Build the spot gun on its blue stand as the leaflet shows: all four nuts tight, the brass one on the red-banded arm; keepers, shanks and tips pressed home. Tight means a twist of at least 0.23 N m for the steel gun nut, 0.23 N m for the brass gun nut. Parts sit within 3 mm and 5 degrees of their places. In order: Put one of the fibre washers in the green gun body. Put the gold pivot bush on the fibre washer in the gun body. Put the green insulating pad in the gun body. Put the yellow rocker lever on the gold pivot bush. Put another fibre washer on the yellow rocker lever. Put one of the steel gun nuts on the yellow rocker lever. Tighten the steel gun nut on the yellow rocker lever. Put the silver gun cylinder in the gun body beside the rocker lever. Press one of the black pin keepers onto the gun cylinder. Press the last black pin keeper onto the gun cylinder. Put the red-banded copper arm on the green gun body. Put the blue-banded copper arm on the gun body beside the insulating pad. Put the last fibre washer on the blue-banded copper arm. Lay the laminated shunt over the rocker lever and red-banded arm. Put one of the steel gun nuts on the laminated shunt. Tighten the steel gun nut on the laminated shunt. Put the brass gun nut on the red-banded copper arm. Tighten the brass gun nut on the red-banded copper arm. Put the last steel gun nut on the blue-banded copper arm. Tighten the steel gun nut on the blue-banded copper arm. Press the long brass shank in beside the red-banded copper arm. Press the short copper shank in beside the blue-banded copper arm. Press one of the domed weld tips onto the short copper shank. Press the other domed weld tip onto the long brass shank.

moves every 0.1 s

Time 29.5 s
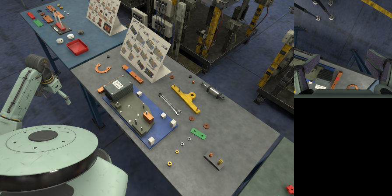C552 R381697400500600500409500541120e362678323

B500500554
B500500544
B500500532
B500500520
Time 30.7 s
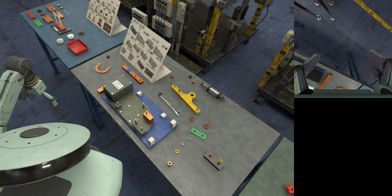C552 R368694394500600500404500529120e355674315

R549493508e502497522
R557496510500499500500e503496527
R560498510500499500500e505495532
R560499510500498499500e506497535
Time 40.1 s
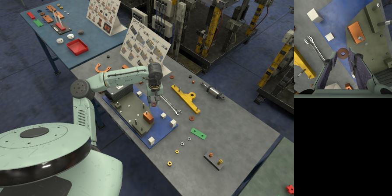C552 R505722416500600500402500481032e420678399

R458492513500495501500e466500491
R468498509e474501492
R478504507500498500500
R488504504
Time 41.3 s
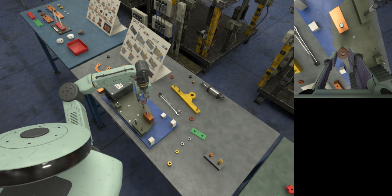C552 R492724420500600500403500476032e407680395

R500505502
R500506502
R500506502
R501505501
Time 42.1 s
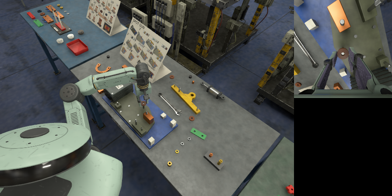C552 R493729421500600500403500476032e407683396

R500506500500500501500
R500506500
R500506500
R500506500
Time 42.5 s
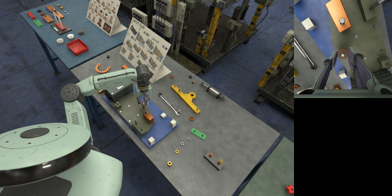C552 R493732421499600500403499476032e407684397

R500505500e498499499
R500505500
R499506500
R499506500
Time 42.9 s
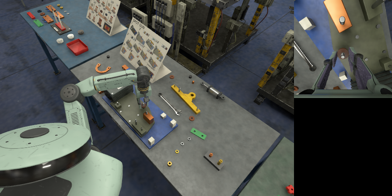C552 R493734421500600500403500476032e407684397

R500506500
R500506500
R500506500
R500506500
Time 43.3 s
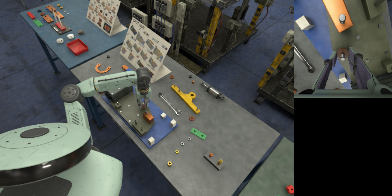C552 R493737421500600500403500476032e407686397

R500506500
R499505500
R499505500
R500506500
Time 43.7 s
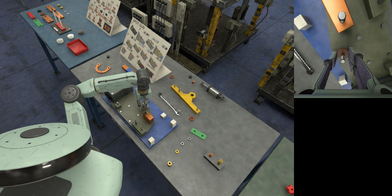C552 R493739421500600500403500476032e406687397

R500506500
R500505500
hold
hold
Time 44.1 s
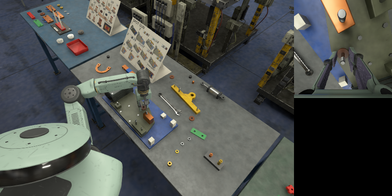C552 R493740421500600500403500476032e406688397

R500501500500500500514
R501500500500500500512
hold
R500498500
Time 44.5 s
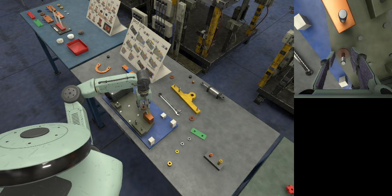C552 R493740421500600500403500476044e406688397

R500487500
R500474499e503485497
R503462493e505478495
R506456486e507477495
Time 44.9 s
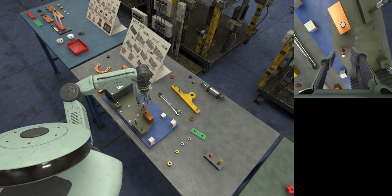C552 R494728419500600500403500476044e407682396

R511460473e509478495
R516468461e511480496
R520479452e514482497
R521489448e516485498
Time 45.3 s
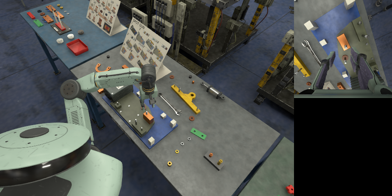C552 R501716402500600501403500476044e412673394

R522498447e518489500
R522503447e524503508
R522506447e527505509
R522508448e530501506
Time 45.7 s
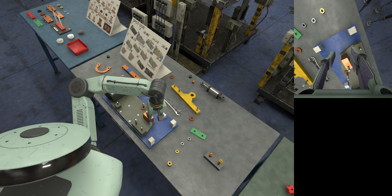C552 R510717379500600501403500476044e422672396

R521510447e536507508
R520512451e536509508
R516518463e527506505
R510521476e517504502
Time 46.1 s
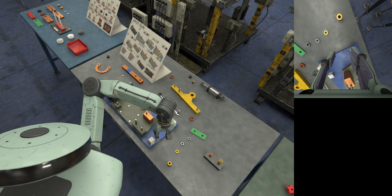C552 R518723361500600501403500476044e436673398

R504515489e507504502
Re501502501
hold
R500500500
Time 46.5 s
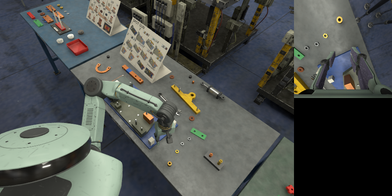C552 R519726359500600500403500476044e438674399

B499499500
B493494501
B483486502
B473476503
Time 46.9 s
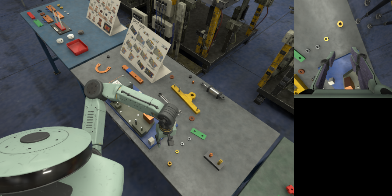C552 R521726354500600500403500476044e439674395

R501499498500500500500 B466470503
B464469503
B468473503
B478481503
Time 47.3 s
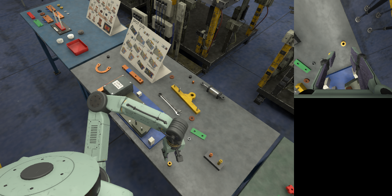C552 R527726339500600500403500475044e446674378

B490491501
hold
hold
hold
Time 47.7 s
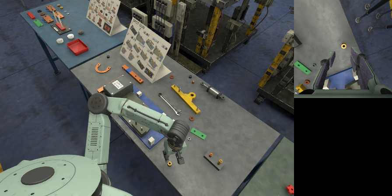C552 R528726336500600500403500475044e447674375

hold
hold
hold
R500512499500500500490
R499525499
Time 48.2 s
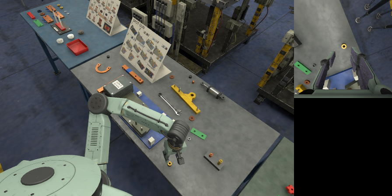C552 R528728336500600500403500475044e447675375

R499531499500501500500
R499532499
R499528498
R499523498
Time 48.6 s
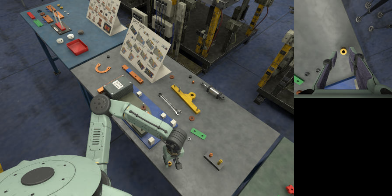C552 R528741336500600500403500476034e448681377

R499518499500501500500
R500513499e500502501
R500507500e500499500
hold
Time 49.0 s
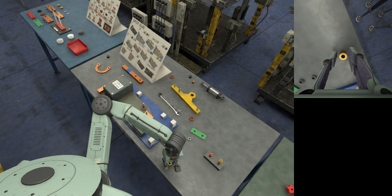C552 R528747335500600500403500477034e448683378

hold
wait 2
R500500500500500500475
hold
hold
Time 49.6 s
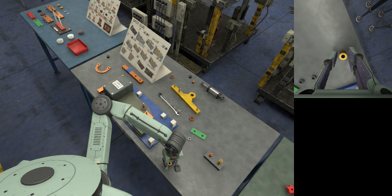C552 R528747335500600500403500477030e448683378

hold
hold
hold
hold
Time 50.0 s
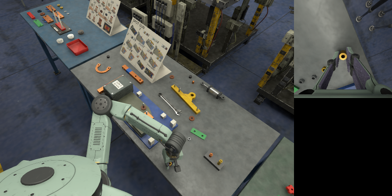C552 R528747335500600500403500477019e448683378

hold
R499498501
R495489505500499500500
R490480511500498500500
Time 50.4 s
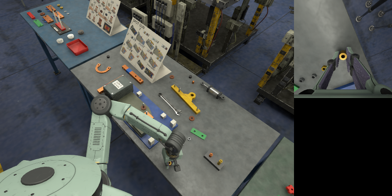C552 R527745336500600500403500476018e447682378

R480473521500497500500
R472471531500496500500
R468472536500495500500
R465472539500494501500
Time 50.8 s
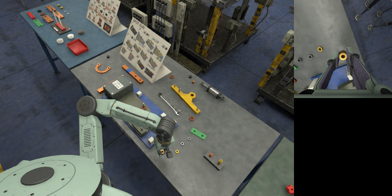C552 R516733348501600500404501471018e430681375

R465473541500494501500
R467474543501494501500e463497486
R470477547501494501500e470497487
R474481549500494501500
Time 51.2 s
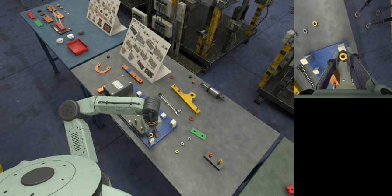C552 R502722366501600500407500462018e414681370

R478484554500494501500
R484489555501494501500
R489493559501494500500
R494497559501494500500e509500504
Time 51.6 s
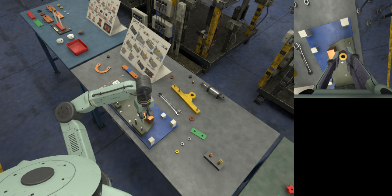C552 R494716390500600499411500454018e410683369

R497501560501494501500e515499506
R499504558502494501500e518501508
R500509550502495500500e516504508
R501514540502496500500e513506507
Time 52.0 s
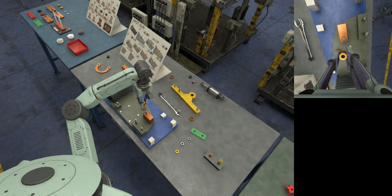C552 R493718414500600499415499447018e417683372

R501518526501497500500
R501519513
R501513505
hold
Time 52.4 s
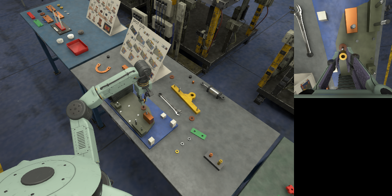C552 R493725421500600499417500444018e419687374

hold
hold
hold
R500502500
R500505499
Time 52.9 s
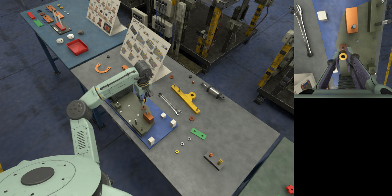C552 R493725421500600500417500445018e419687374

R500506499
R500506500
R500505500
R500506500
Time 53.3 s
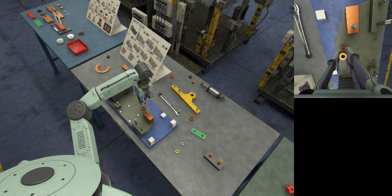C552 R493728421500600500417500444018e419688374

R500506500
R500506500
R500505500
R500505500
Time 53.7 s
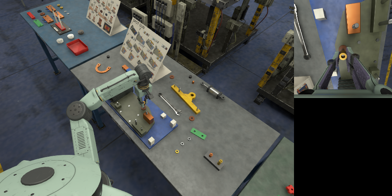C552 R493730421500600500417500444018e418690375

R500506500
R500506500
R500506500
R500505500
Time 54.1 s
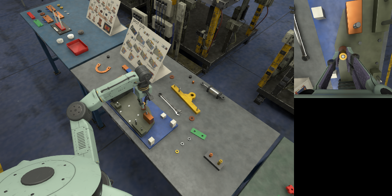C552 R493733421500600500417500444018e418691375

R500505500e498499499
R500505500
R500505500
R500506500
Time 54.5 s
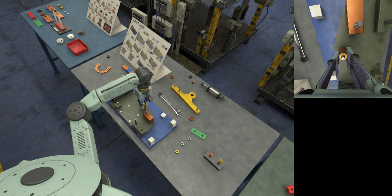C552 R493735421500600500417500444018e417692375

R500506500
R500506500
R500505500
R500504500
